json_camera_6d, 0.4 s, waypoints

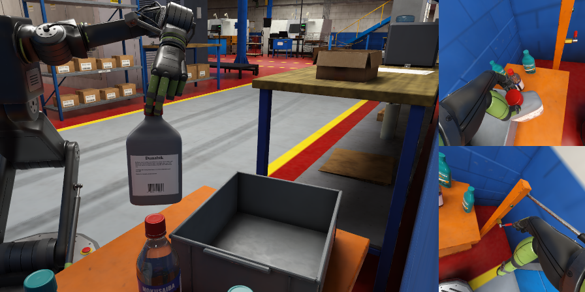R -566 -119 574, 0 94 34, 18 33 -93, 96, tips 15 -12 123, 21 106 124, 4 106 125, -13 107 122, -28 104 102. L -146 -88 712, -25 92 29, -17 -34 93, 33, tips 15 -22 124, 25 -70 125, 7 -71 126, -10 -43 56, -22 -42 51. Camera 1094, 0 -94 -33
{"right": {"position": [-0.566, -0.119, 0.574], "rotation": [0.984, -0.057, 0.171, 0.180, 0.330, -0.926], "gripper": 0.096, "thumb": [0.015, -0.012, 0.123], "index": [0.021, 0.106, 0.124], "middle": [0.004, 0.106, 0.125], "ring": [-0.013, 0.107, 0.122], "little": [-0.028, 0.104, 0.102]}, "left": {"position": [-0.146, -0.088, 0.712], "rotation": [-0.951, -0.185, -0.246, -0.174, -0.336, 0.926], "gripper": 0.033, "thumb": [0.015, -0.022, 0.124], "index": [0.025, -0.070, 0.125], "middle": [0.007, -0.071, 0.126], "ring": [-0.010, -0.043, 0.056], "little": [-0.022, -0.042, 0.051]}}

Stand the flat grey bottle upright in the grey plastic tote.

{"right": {"position": [-0.566, -0.119, 0.574], "rotation": [0.984, -0.058, 0.171, 0.180, 0.329, -0.927], "gripper": 0.096, "thumb": [0.015, -0.012, 0.123], "index": [0.021, 0.106, 0.124], "middle": [0.004, 0.106, 0.125], "ring": [-0.013, 0.107, 0.122], "little": [-0.028, 0.104, 0.102]}, "left": {"position": [-0.013, -0.125, 0.709], "rotation": [-0.772, -0.045, -0.634, -0.601, -0.273, 0.751], "gripper": 0.018, "thumb": [0.021, -0.063, 0.107], "index": [0.021, -0.049, 0.118], "middle": [0.006, -0.050, 0.116], "ring": [-0.011, -0.043, 0.056], "little": [-0.021, -0.041, 0.051]}}
